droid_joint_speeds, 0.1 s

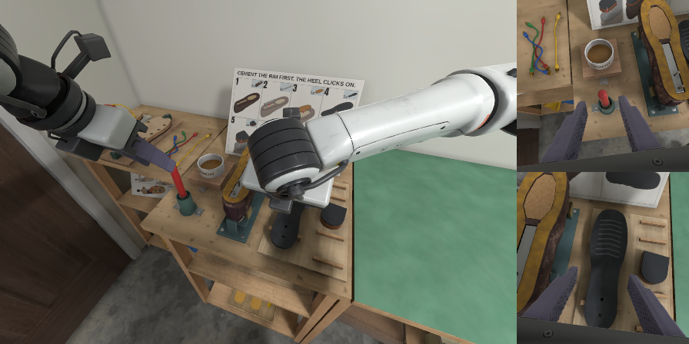R joints 104 23 -98 123 -107 98 124, 434 -105 936, 48 -22 -85, -42 -91 -1, 76. L joints 83 51 -60 121 -102 92 41, 485 166 1019, 46 -20 -87, -41 -91 0, 48. Torso joints 309. Base. Head -6 43. Camera 152 -9 1284, 73 -7 -68, -10 -100 0

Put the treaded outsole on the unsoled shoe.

[-0.13, 0.01, -0.14, 0.06, -0.20, -0.06, 0.10, 0.41, 0.00, 0.00, 0.00, 0.00, 0.00, 0.00, 0.00, 0.62, 0.000, 0.000, 0.000, 0.00, 0.00, 0.00]
